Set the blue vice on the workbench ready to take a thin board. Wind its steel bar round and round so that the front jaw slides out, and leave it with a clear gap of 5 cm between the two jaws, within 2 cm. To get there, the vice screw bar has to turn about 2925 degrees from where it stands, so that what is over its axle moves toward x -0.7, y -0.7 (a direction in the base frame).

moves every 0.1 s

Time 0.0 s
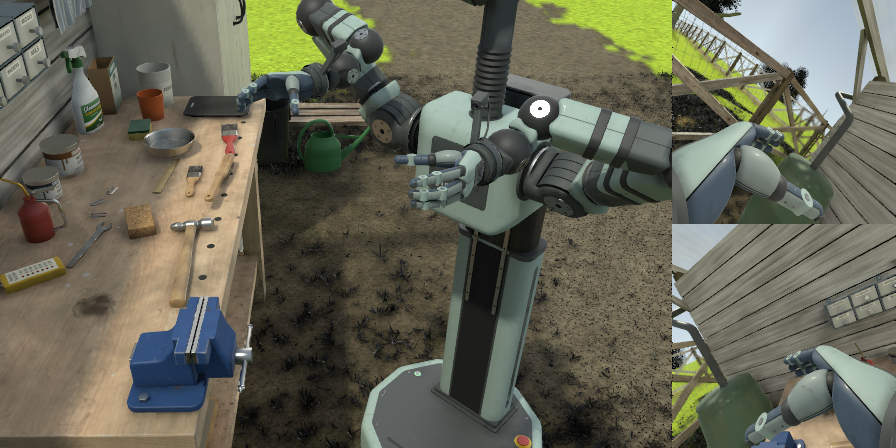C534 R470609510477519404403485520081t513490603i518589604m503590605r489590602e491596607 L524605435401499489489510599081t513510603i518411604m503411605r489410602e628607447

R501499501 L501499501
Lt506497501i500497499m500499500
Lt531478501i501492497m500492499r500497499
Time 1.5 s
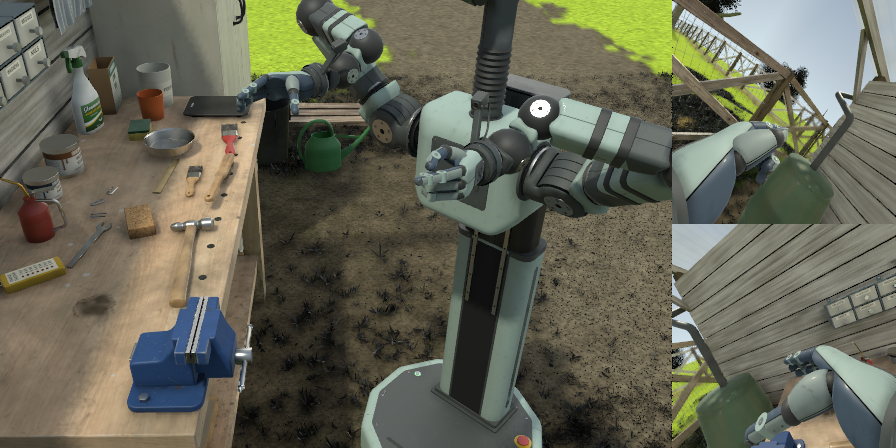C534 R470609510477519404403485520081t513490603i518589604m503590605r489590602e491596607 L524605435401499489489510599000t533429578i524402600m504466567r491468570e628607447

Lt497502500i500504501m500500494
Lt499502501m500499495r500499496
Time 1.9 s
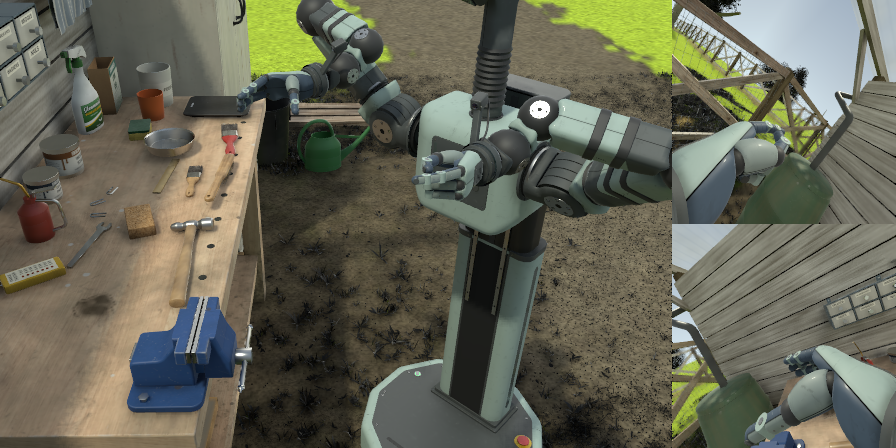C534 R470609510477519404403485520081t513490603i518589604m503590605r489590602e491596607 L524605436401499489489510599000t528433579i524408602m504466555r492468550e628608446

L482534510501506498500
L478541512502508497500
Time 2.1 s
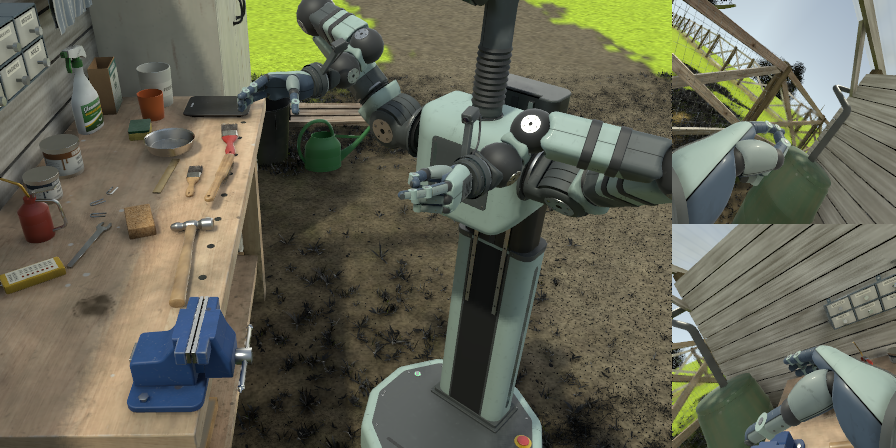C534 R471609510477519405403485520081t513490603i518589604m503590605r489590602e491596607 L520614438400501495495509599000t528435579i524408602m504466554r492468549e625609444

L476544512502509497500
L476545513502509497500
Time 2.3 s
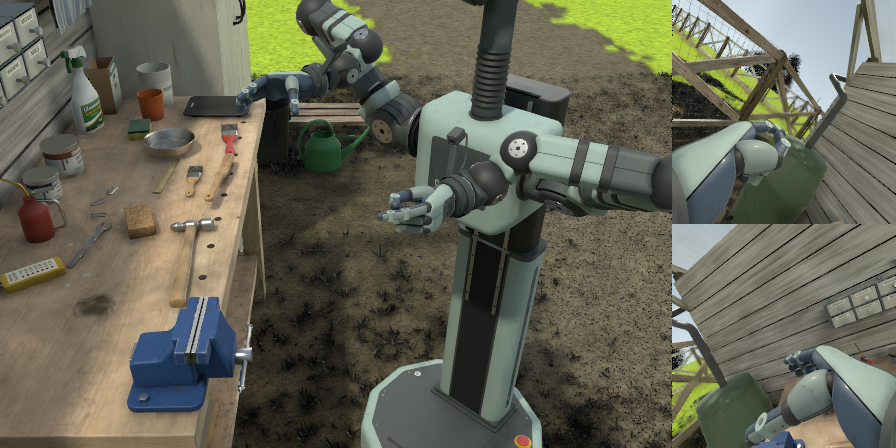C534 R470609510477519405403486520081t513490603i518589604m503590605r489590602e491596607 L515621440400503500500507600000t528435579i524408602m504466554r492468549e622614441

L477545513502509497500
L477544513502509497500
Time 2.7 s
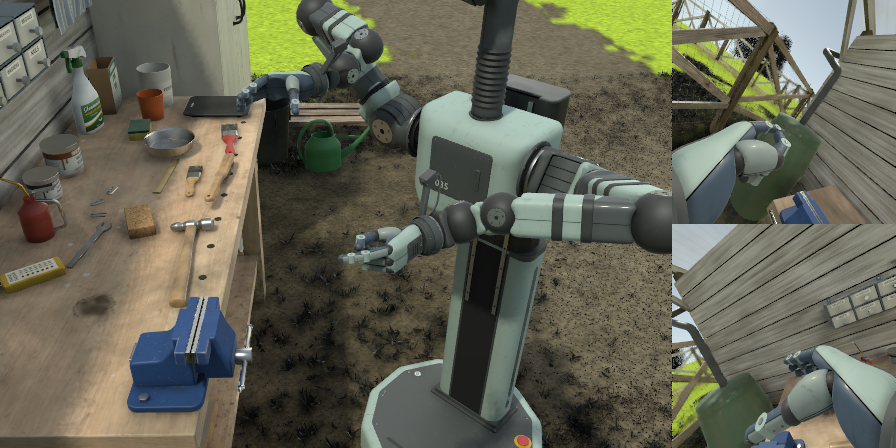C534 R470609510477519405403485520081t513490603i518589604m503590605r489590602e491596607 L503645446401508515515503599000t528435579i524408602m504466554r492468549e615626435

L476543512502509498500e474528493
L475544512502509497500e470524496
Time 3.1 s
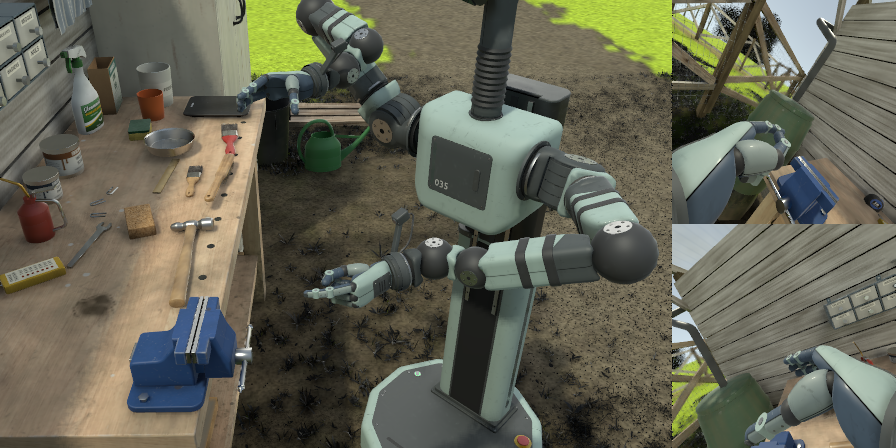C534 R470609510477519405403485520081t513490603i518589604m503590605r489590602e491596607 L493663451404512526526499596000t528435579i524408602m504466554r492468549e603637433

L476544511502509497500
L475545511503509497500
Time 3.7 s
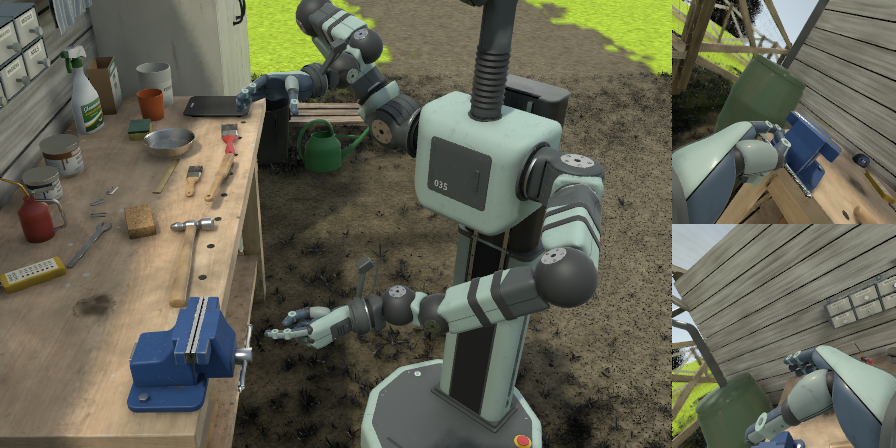C534 R470609510477519405403486520081t513490603i518589604m503590605r489590602e491596607 L478690458412515544544493590000t528435579i524408602m504466554r492468549e587650436

L498505501
L500501501
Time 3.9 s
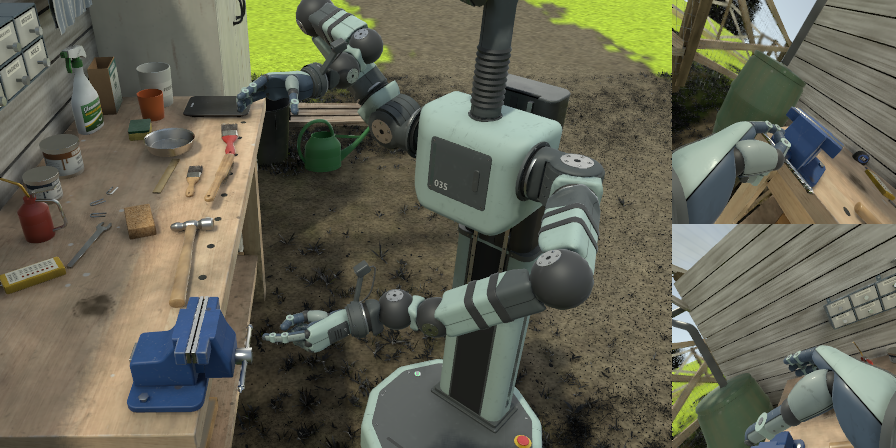C534 R470609510477519404403486520081t513490603i518589604m503590605r489590602e491596607 L477692458412515545544492589000t528435579i524408602m504466554r492468549e586651437

hold
hold
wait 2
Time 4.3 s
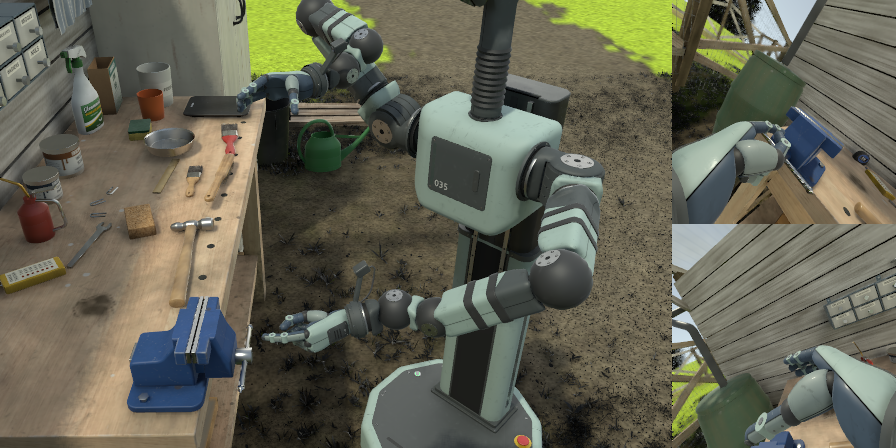C534 R470609510477519404403486520081t513490603i518589604m503590605r489590602e491596607 L477692458412515545544492589000t528435579i524408602m504466554r492468549e586651437

L502498500
hold
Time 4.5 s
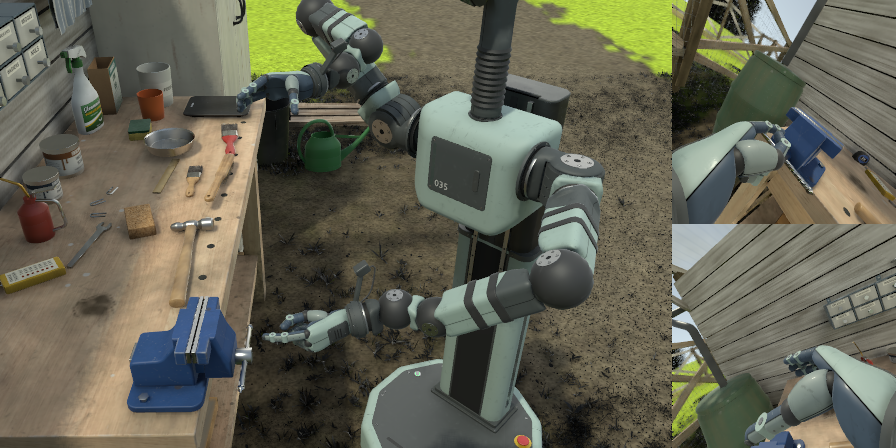C534 R470609510477519404403486520081t513490603i518589604m503590605r489590602e491596607 L477692458412515545544492589000t528435579i524408602m504466554r492468549e586650437

L502499501
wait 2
L499499501
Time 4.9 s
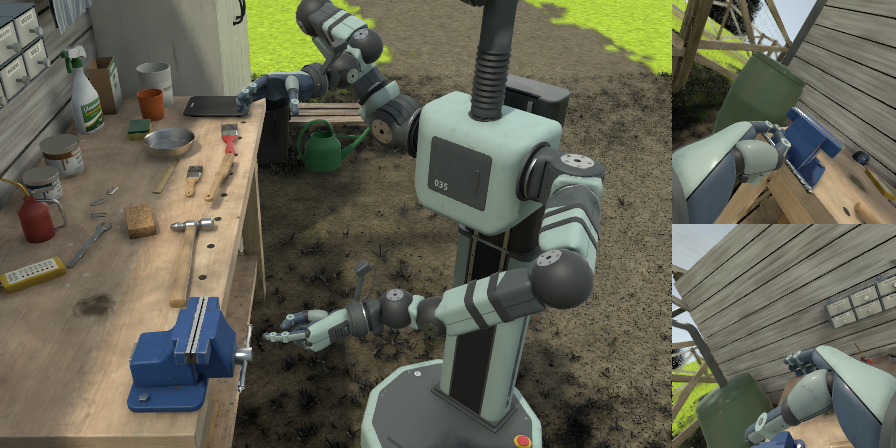C534 R470609510477519404403486520081t513490603i518589604m503590605r489590602e491596607 L477691458412515545544492589000t528435579i524408602m504466554r492468549e586650436

L487496504500501500500
L475494509
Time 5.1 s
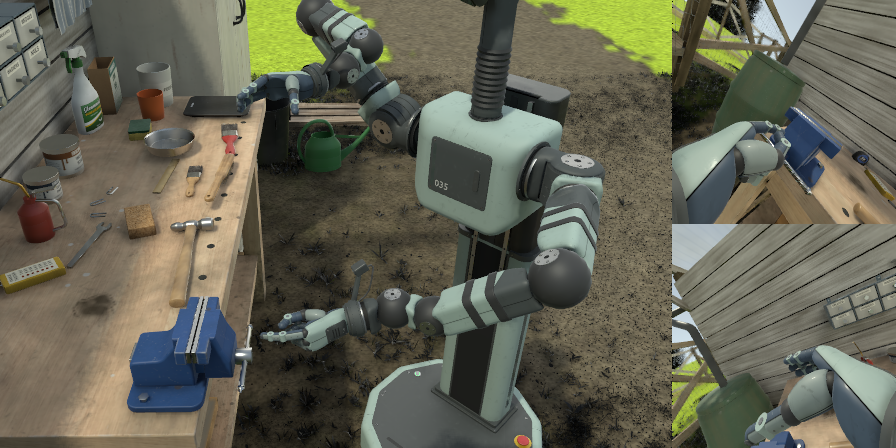C534 R470609510477519405403485520081t513490603i518589604m503590605r489590602e491596607 L475691459412515546545492589000t528435579i524408602m504466554r492468549e584650437

L472497521
L477503533
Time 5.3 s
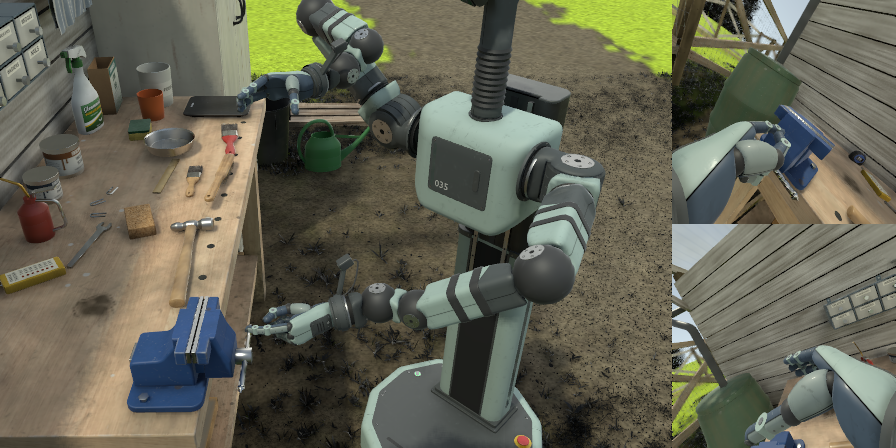C534 R470609510477519405403485520081t513490603i518589604m503590605r489590602e491596607 L468690463412515546545492589000t528435579i524408602m504466554r492468549e578650440

L486515536
L494528531
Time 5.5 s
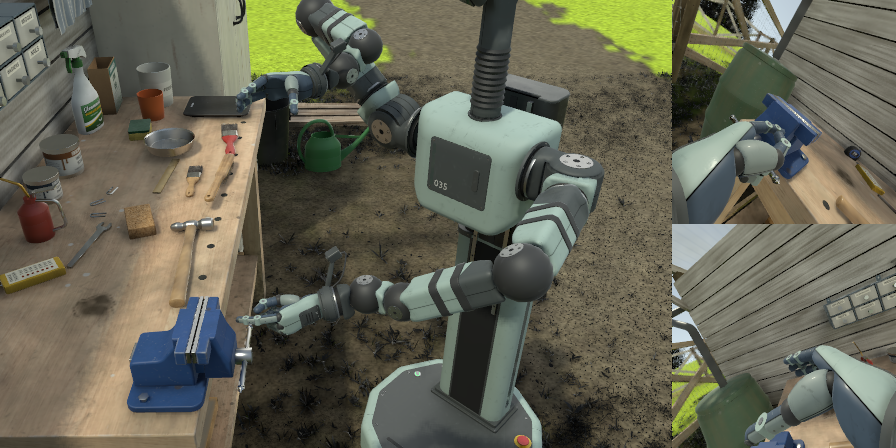C534 R470609510477519405403486520081t513490603i518589604m503590605r489590602e491596607 L465692469412515546545492589000t528435579i524408602m504466554r492468549e572653444

L499542519e484533516
L501549505
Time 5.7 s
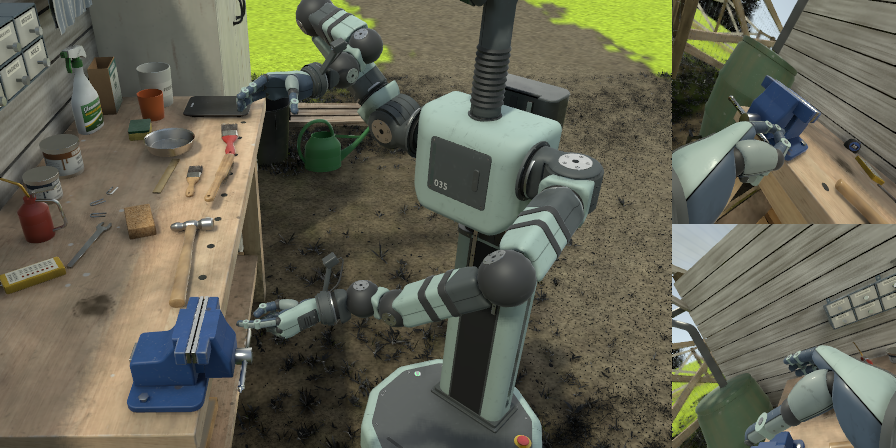C534 R470609510477519404403486520081t513490603i518589604m503590605r489590602e491596607 L463700476412515546545492589000t528435579i524408602m504466554r492468549e568660447

L502548487
L503548470
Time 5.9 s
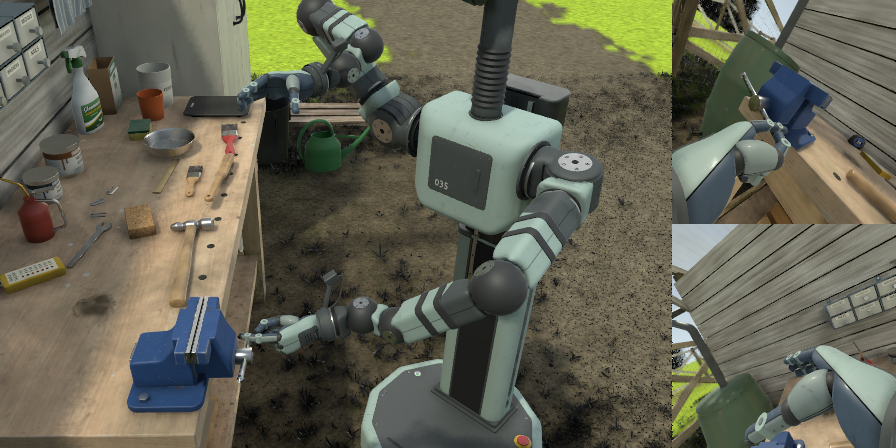C534 R471609510477519404403485520081t513490603i518589604m503590605r489590602e491596607 L463709476412514546545493589000t528435579i530409602m504466554r492468549e567667450

L503531453i494498500
L503512443i494497499
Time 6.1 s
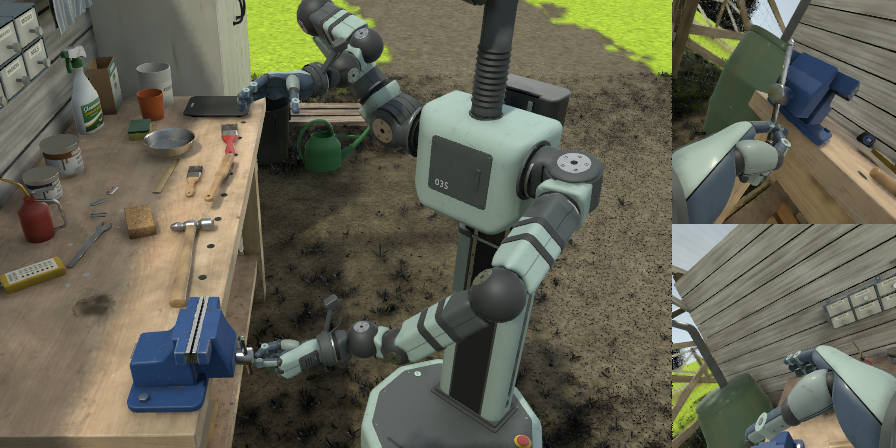C534 R470609511477519404403486520081t513490603i518589604m503590605r489590602e491596607 L464719466413515546546493589000t528435579i527414604m504466554r492468549e568671450

L503490443i495495499
L503470450i496492498
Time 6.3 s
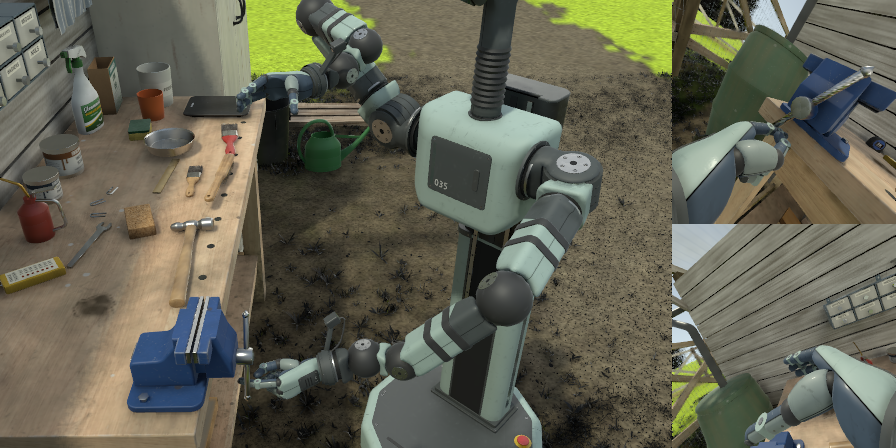C534 R470609510477519405403486520081t513490603i518589604m503590605r489590602e491596607 L464719455413516546546492589000t528435579i523416604m504466554r492468549e571669448

L503452466i498491498
L503442485i500491497
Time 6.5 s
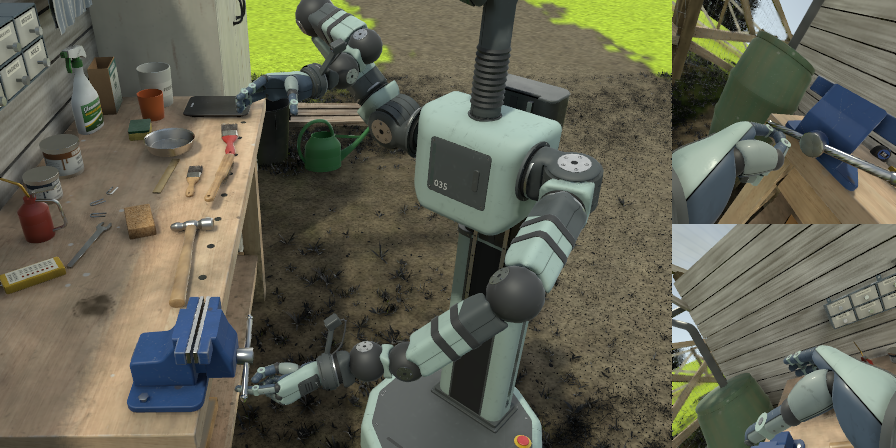C534 R470609510477519405403486520081t513490603i518589604m503590605r489590602e491596607 L465710447413516546545491589000t528435579i519413604m504466554r492468549e574662444

L502442509i503493497
L501448528i505493497e506467495
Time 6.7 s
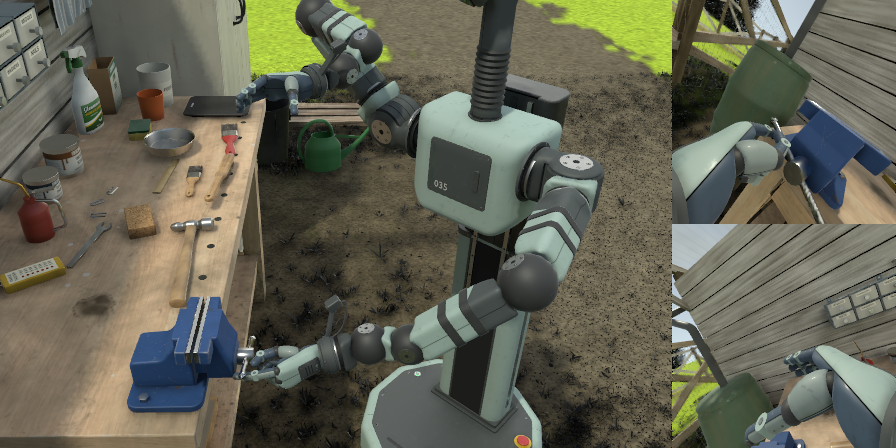C534 R470609510477519405403486520081t513490603i518589604m503590605r489590602e491596607 L465699448412516546545491589000t528435579i516407602m504466554r492468549e576654441

L501465543i507494497e497481500
L501485554i507499499e488494506
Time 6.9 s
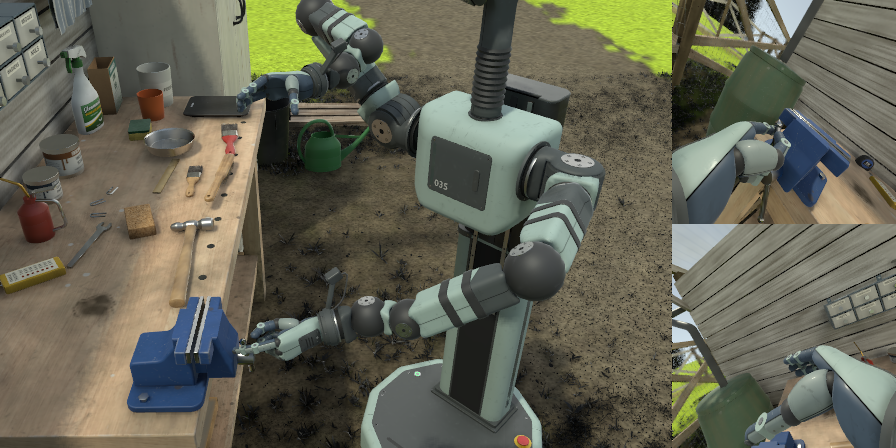C534 R470609510477519404403485520081t513490603i518589604m503590605r489590602e491596607 L465691456412515545544491589000t528435579i519400599m504466554r492468549e576649441

R501500501 L501508555i506502501e481510511
L501527549i503506504
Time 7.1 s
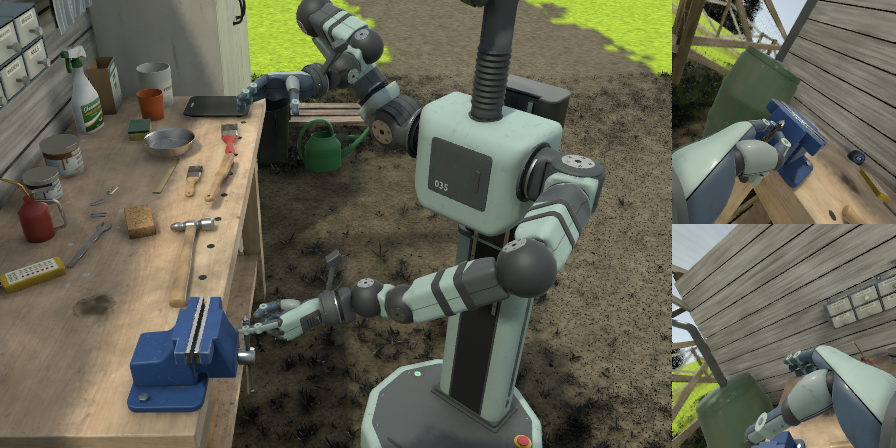C534 R471609510477519404403485520081t513490603i518589604m503590605r489590602e491596607 L465692467412515545544492589000t528435579i525396596m504466554r492468549e573650443

L501544534i501509505
L501556516i498509505
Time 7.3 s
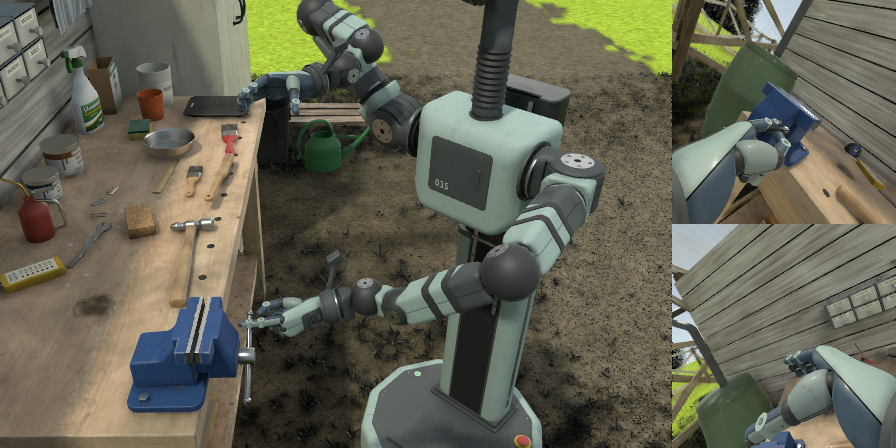C534 R471609510477519404403485520081t513490603i518589604m503590605r489590602e491596607 L465699475412514545544493589000t528435579i531398597m504466554r492468549e568656447

L501557493i495510505
L502551472i493505503
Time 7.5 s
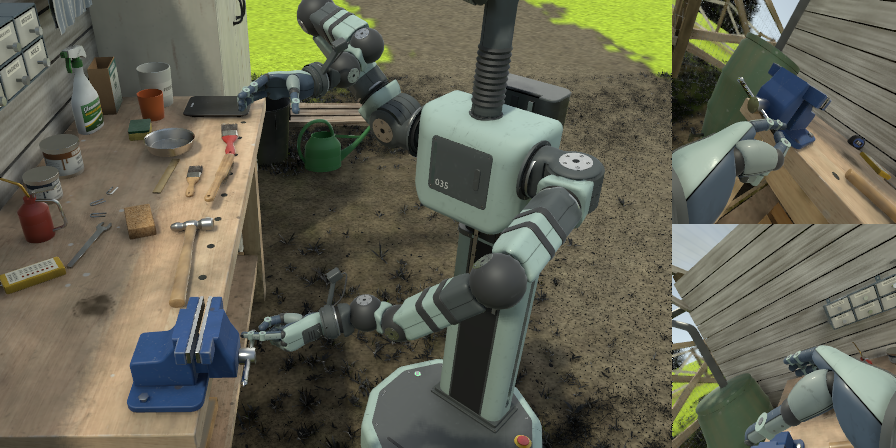C534 R471609511477519404403485520081t513490603i518589604m503590605r489590602e491596607 L465711475412515545545494589000t528435579i532406601m504466554r492468549e566664450

L503535455i492504502
R501499498 L503518445i492500501
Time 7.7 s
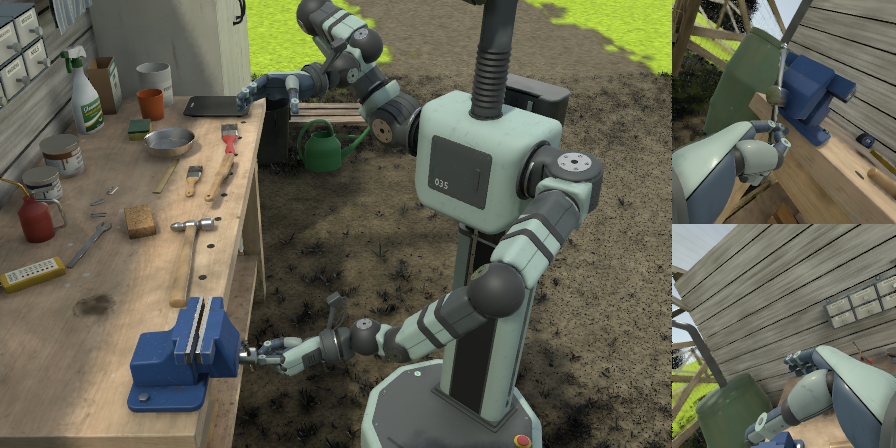C534 R470609511477519404403486520081t513490603i518589604m503590605r489590602e491596607 L465718467412515546545494589000t528435579i530414604m504466554r492468549e567668450

L503495444i492498500
L504475449i495496499
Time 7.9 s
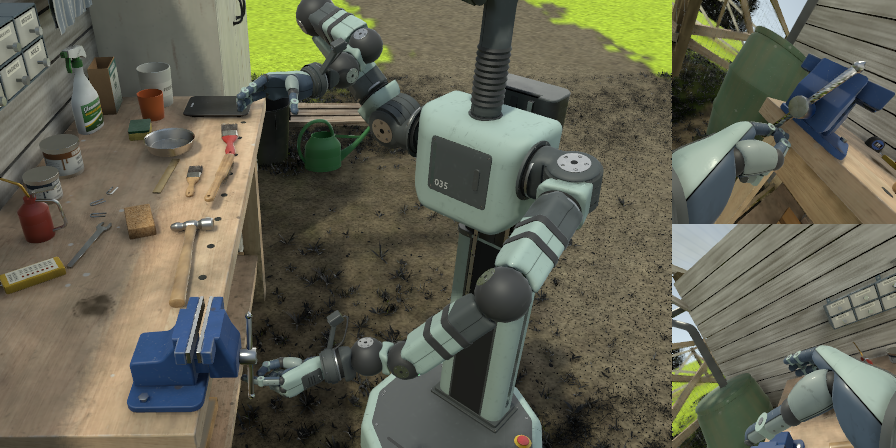C534 R470609510477519404403486520081t513490603i518589604m503590605r489590602e491596607 L465719456413515546546493589000t528435579i523418605m504466554r492468549e570667448

L503456464i497493498
R503499501 L503445481i500491497
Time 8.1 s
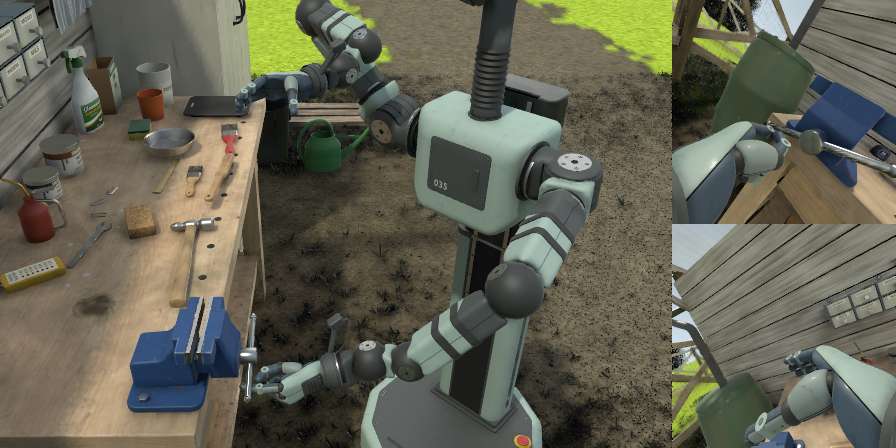C534 R470609510477519404403486520081t513490603i518589604m503590605r489590602e491596607 L466711448413516546545491589000t528435579i518419605m504466554r492468549e573661444

L503443505i502490497
L502448525i504491497e507466493
